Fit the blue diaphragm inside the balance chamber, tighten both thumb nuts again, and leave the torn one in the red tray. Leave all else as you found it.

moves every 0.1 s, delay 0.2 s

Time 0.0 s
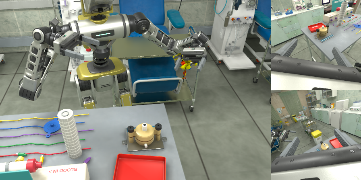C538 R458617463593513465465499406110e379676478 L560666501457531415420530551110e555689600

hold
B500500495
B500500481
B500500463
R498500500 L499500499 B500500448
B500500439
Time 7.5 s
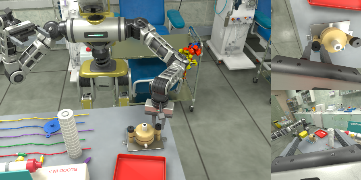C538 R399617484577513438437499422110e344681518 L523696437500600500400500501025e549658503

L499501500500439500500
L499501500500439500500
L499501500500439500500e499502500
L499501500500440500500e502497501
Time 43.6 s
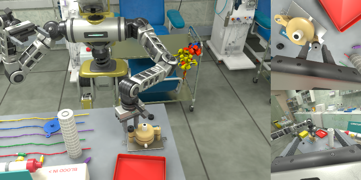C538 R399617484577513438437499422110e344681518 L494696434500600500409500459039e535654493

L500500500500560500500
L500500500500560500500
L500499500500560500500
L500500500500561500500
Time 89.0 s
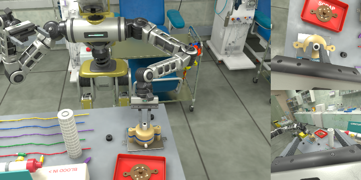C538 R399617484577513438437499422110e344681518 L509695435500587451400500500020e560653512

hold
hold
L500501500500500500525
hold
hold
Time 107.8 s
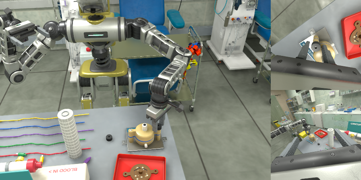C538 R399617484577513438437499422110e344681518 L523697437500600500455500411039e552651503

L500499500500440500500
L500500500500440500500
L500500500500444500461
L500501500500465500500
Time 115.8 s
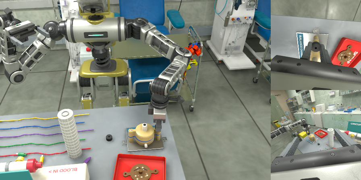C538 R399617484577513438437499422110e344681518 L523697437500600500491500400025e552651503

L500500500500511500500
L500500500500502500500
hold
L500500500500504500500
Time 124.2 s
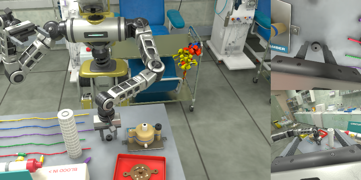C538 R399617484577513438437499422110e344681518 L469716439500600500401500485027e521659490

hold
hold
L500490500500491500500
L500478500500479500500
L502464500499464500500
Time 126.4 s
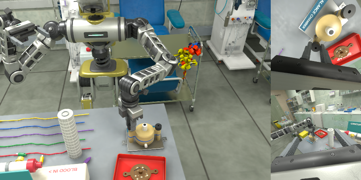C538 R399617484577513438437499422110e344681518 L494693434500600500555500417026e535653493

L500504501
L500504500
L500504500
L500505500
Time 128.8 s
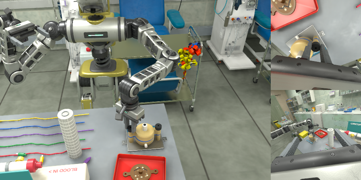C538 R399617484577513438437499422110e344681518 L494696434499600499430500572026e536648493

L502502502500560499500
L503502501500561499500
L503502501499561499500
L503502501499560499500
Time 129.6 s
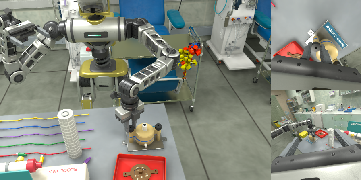C538 R399617484577513438437499422110e344681518 L494696435500600500590500543026e537645493

L501502500499556500500
L501502500499536500500
L501502500500514500500
hold
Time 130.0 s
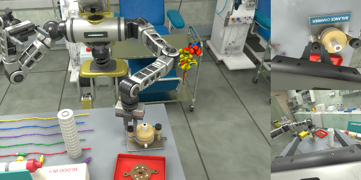C538 R399617484577513438437499422110e344681518 L494696435500600500595500469026e537645493

hold
L501502500500495500513
L501502500500488500500
L500500500500470500500
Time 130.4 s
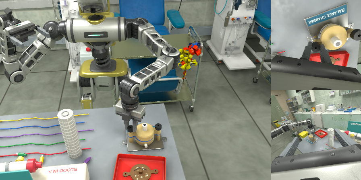C538 R399617484577513438437499422110e344681518 L494696435500600500590500457026e537645493

L499499500500451500500
L499500500500442500500
L500500500500441500500
L500499500500441500500
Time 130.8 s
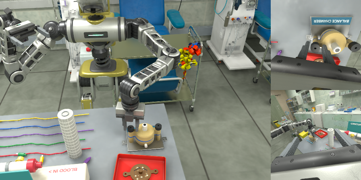C538 R399617484577513438437499422110e344681518 L494697435500600500600500509039e537645493

L500499500500440500500
L500500500500440500500
L500501500500440500500
L500500500500440500500
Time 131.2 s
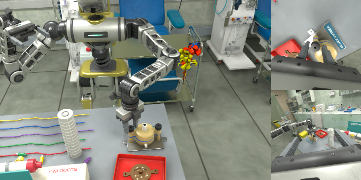C538 R399617484577513438437499422110e344681518 L494697435500600500557500582039e537646493

L500500499500440500500
L500500499500441500500
L500500500500441500500
L500500500500440500500
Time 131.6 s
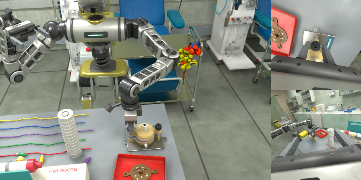C538 R399617484577513438437499422110e344681518 L494697434500600500472500596039e536647493

L500500500500440500500
L500500500500440500500
L500500500500440500500
L499500500500441500500
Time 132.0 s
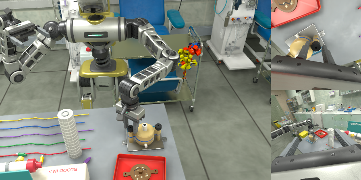C538 R399617484577513438437499422110e344681518 L494697434500600500413500550039e536648493

L500500500500441500500
L500500500500440500500
L500500500500440500500
L500500500500440500500
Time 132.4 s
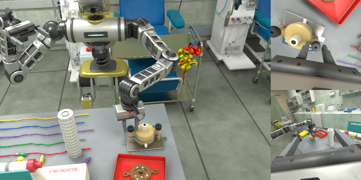C538 R399617484577513438437499422110e344681518 L494697434500600500411500455039e536650493

L500500500500440500500
L500500500500440500500
L500500500500441500500
L500500500500441500500
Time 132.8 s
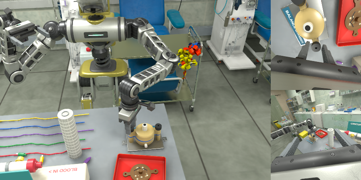C538 R399617484577513438437499422110e344681518 L494697434500600500479500402039e536651493

L499500500500444500461
L499500500500465500500
L500499500500487500500
hold
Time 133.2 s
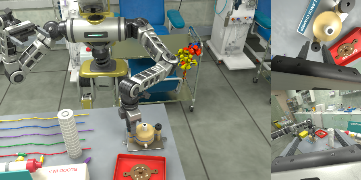C538 R399617484577513438437499422110e344681518 L494697434500600499556500417026e535653493

L500499500500504500500
L500499500500525500500
L500499500500548500500
L500499500500559500500
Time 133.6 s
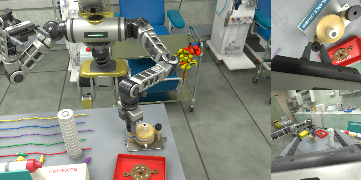C538 R399617484577513438437499422110e344681518 L494697434500600499559499419026e535653493

L500499500500560500500
L500499500500560500500
L500499501500561499500
L500499501500561499500
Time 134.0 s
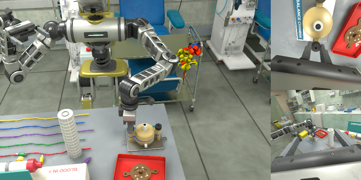C538 R399617484577513438437499422110e344681518 L494697434500600500485500401026e536651493

L500500501500561499500
L500500501500561499500
L500500501500561499500
L500500501500561499500
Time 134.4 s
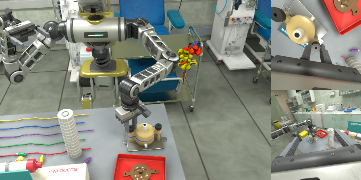C538 R399617484577513438437499422110e344681518 L494697434500600500408500460026e536649493

L500500501500561499500
L500500501500561499500
L500500501500560499500
L500500501500560499500
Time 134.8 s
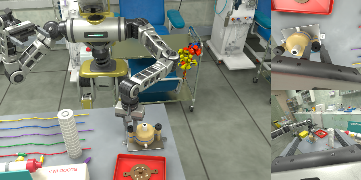C538 R399617484577513438437499422110e344681518 L494697434500600500412500547026e536648493

L500500501499561500500
L500500501499561500500
L500500500499561499500
L500500500499561499500
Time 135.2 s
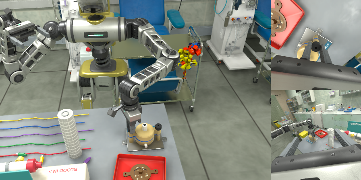C538 R399617484577513438437499422110e344681518 L494697434500600500481500598026e537646493

L500500500499561500500
L500500500500561500500
L500500500500561500500
L500500500500561500500
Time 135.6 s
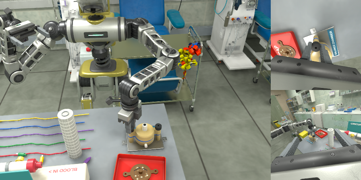C538 R399617484577513438437499422110e344681518 L494697434500600500565500576026e537645492

L500500500500561500500
L500500500500561500500
L500500500500556500500
L500500500500535500500
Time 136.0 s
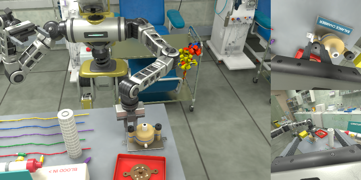C538 R399617484577513438437499422110e344681518 L494697434500600500600500496026e537644492

L500500500500514500500
hold
hold
L500500500500495500513
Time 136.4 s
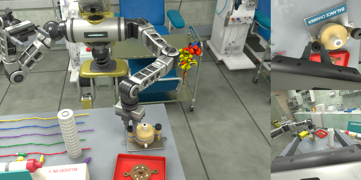C538 R399617484577513438437499422110e344681518 L494697434500600500589500454026e537644492

L500500500500488500500
L500500500500470500500
L500500500500451500500
L500500500500442500500
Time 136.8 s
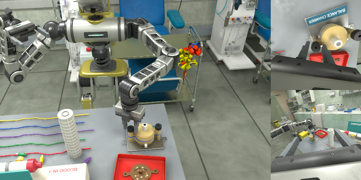C538 R399617484577513438437499422110e344681518 L494697434500600500594500466039e537644492

L500500500500440500500
L500500500500440500500
L500500500500440500500
L500500500500440500500
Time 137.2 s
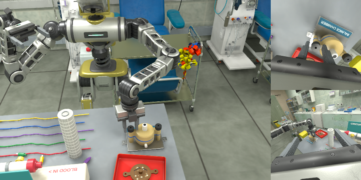C538 R399617484577513438437499422110e344681518 L494697434500600500592500538039e537645492

L500500500500440500500
L500500500500440500500
L500500500500440500500
L500500500500440500500
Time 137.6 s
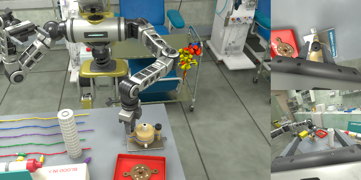C538 R399617484577513438437499422110e344681518 L494697434500600500518500598039e536646492

L500500500500440500500
L500500500500440500500
L500500500500440500500
L500500500500440500500e499506500
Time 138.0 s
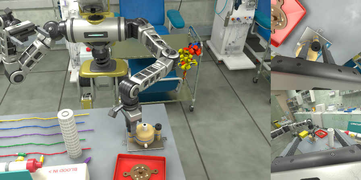C538 R399617484577513438437499422110e344681518 L494697434500600500444500583039e536647492

L500500500500440500500
L500500501500440500500
L500500500500440500500
L500500500500440499500
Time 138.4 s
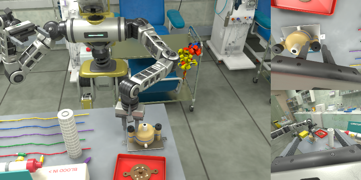C538 R399617484577513438437499422110e344681518 L494697434500600500400500498039e536649493

L500500500500440500500
L500500500500440500500
L501500500500440500500
L500500500500440500500
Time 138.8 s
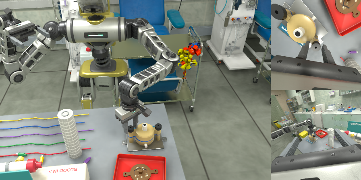C538 R399617484577513438437499422110e344681518 L494697434500600500438500421039e536651493

L499500500500440500500
L499500500500440500500
L500500500500444500461
L500501500500465500500
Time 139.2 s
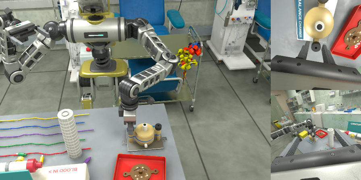C538 R399617484577513438437499422110e344681518 L494697434500600500522500402039e535652493

L500500500500487500500
hold
L500500500500504501500
L500500500500525500500
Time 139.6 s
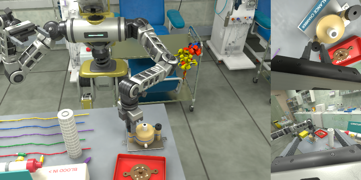C538 R399617484577513438437499422110e344681518 L494697434500600500560499420026e535653493

L500500500500548500500
L500500500500559500500
L500500500500560500500
L500500500500560500500
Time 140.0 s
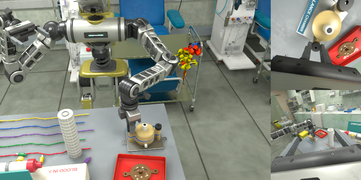C538 R399617484577513438437499422110e344681518 L494697434500600499518499402026e536652493

L500500501500561500500
L500500501500561500500
L500500501500561499500
L500500501500561499500
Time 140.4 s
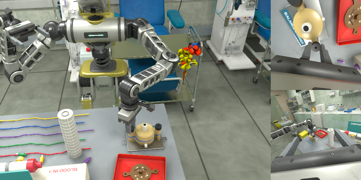C538 R399617484577513438437499422110e344681518 L494697434500600500434499425026e536650493

L500500501500561499500
L500500501500561499500
L500500501500561499500
L500501501500561499500
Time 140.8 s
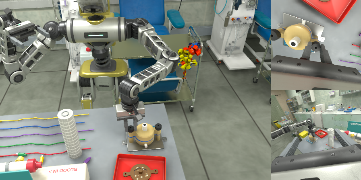C538 R399617484577513438437499422110e344681518 L494697434500600500400500493026e536649493

L500501501500561499500
L500501501500560499500
L500501501500560499500
L500501501499561500500
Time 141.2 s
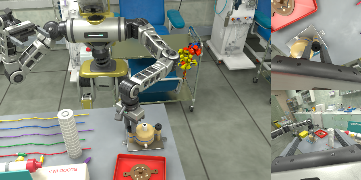C538 R399617484577513438437499422110e344681518 L494697434500600500432500574026e536647493

L500501500499561500500
L500501500499561499500
L500501500499561500500
L500501500500561500500
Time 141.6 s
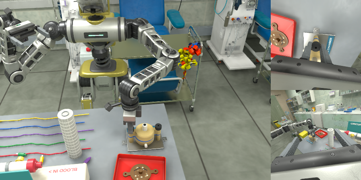C538 R399617484577513438437499422110e344681518 L494697434500600500526500597026e536646492

L500501500500561500500
L500501500500561500500
L500501500500561500500
L500501500500561500500
